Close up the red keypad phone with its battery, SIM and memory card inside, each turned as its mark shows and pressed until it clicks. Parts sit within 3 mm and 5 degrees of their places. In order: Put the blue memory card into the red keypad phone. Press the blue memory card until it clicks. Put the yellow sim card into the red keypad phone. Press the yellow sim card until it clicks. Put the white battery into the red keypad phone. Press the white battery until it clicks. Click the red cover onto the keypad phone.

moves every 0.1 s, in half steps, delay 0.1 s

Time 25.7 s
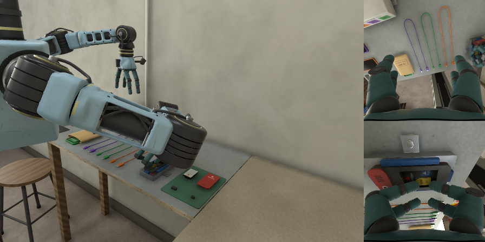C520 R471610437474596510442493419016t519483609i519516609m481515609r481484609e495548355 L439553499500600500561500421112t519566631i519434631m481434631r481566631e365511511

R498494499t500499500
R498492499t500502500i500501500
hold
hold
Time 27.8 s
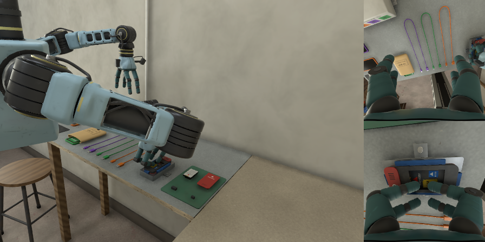C520 R474612439507599508436510424011t519485609i519513608m481514609r481486609e495547363 L439553499500600500561500421112t519566631i519434631m481434631r481566631e365511511

R501514498
R500518496
R499522497i500503504
Ri500504505
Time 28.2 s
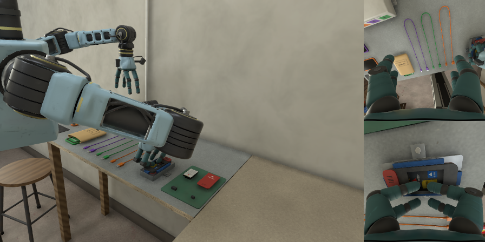C520 R474613439508599507433511426010t519486608i519512606m481514609r481486609e494547363 L439553499500600500561500421112t519566631i519434631m481434631r481566631e365511511

Ri500505506
Ri500505507
Rt500499503i500507508
R502516496t500498504
Ri500508509
R502514496t500491504i500516509m500507500r500494500
R500500496t500487504i500520509m500508500r500492500
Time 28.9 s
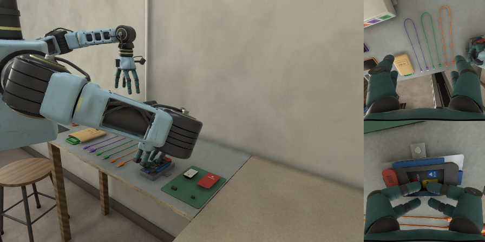C520 R474613439508599507433511426008t519487607i519511606m481514609r481486609e494547363 L439553499500600500561500421112t519566631i519434631m481434631r481566631e365511511

R500482496501502503500t500486504i500523509
R502462496501510503500t500488504i500524509
R509446495501522503500t500490503i500521507
R532448487498546504500t500496501
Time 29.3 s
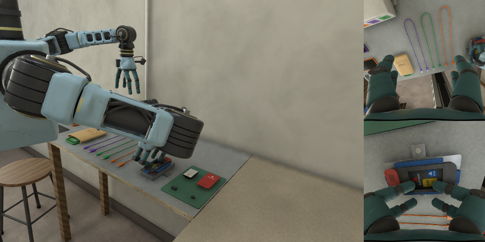C520 R474611439508599507433511427032t519475610i519524611m481521609r481478609e495547363 L439553499500600500561500421112t519566631i519434631m481434631r481566631e365511511

R555458478498568504500t500503499i500503500
R575474473498590506500t500505498i500494496
R587488470497602507500i500492495
R590496469499608508500i500493496
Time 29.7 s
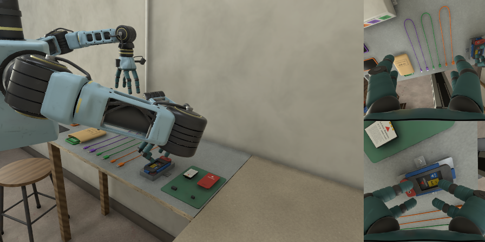C520 R482604436507600504410508456036t519476610i519528613m481522609r481478609e496545359 L439553499500600500561500421112t519566631i519434631m481434631r481566631e365511511

R591498470499610508500t500501499i500495497
R591500470499610506500
R592502468499608506500
R587510470502598505500
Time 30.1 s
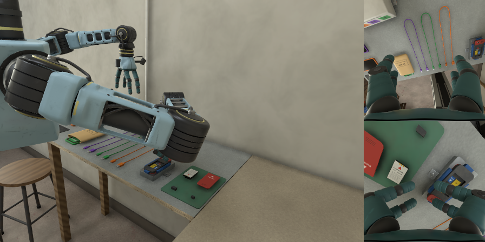C520 R495603432504600500400504506028t519478609i519523609m481522609r481478609e496545356 L439553499500600500561500421112t519566631i519434631m481434631r481566631e365511511

R577520472502582505500
R556526481503558503500
R534530486502536501500
R516526494e499502502
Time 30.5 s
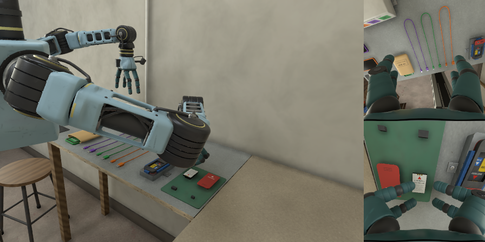C520 R507606428500600500414500551028t519478609i519522609m481522609r481478609e496546353 L439553499500600500561500421112t519566631i519434631m481434631r481566631e365511511

R506520496501508498500
R501512498
hold
R498502499500500500500
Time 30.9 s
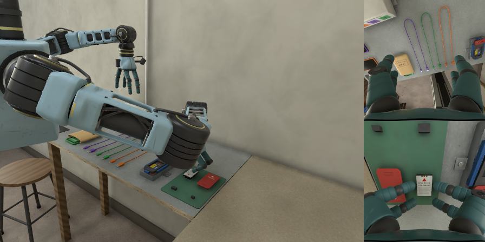C520 R510610428500600500419500558028t519478609i519522609m481522609r481478609e496546352 L439553499500600500561500421112t519566631i519434631m481434631r481566631e365511511

hold
hold
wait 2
R498512499
R498522499
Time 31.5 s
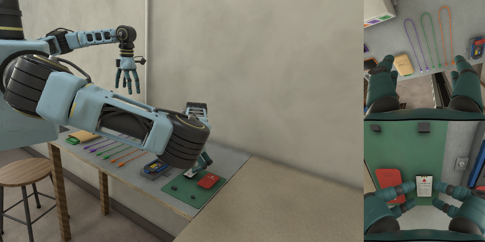C520 R510610428500600500419500558028t519478609i519522609m481522609r481478609e496546353 L439553499500600500561500421112t519566631i519434631m481434631r481566631e365511511

R498528499
R498524499
R499516497
hold
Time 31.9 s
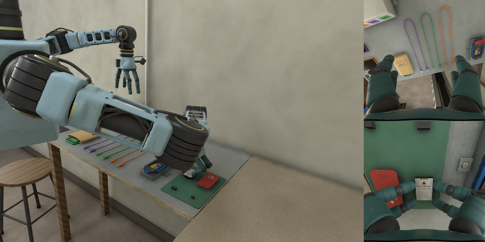C520 R510613428500600500419500558028t519478609i519522609m481522609r481478609e495548353 L439553499500600500561500421112t519566631i519434631m481434631r481566631e365511511

R499504497
hold
hold
hold
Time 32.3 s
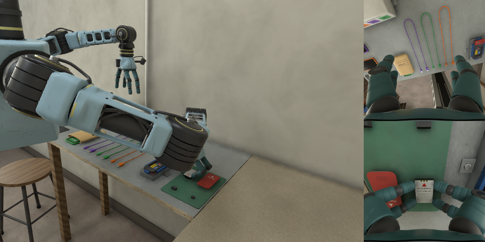C520 R510615428500600500419500558028t519478609i519522609m481522609r481478609e495548353 L439553499500600500561500421112t519566631i519434631m481434631r481566631e365511511

Rt500505500i500495500m500495500r500505500
hold
Rt500505500i500495500m500495500r500505500
Rt500501500i500499500m500499500r500501500
Rt500502498i500496498m500497498r500503498
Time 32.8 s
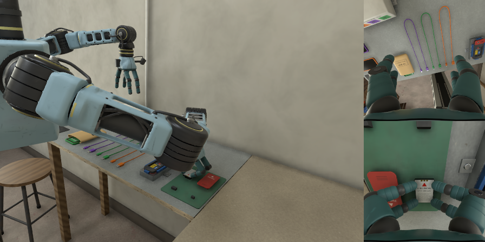C520 R510614428500600500419500558022t519481610i519519610m481519610r481481610e495548353 L439553499500600500561500421112t519566631i519434631m481434631r481566631e365511511

Rt500504497i500493496m500493496r500506496
R498498499t500506496i500491494m500491494r500509494
R498486499
R498472499500496500500
R496462500500478500500
R492460499500458500500
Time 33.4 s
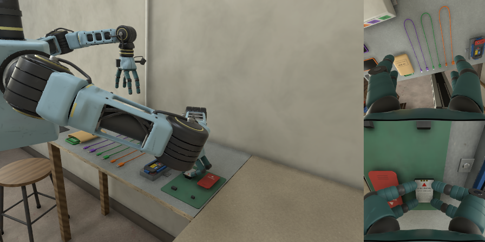C520 R510613428500600500418500558022t519481609i519519609m481519609r481481609e495547353 L439553499500600500561500421112t519566631i519434631m481434631r481566631e365511511

R484460502500432500500
R475462502500412500500
R468468504500398500500
R463474506500392500500
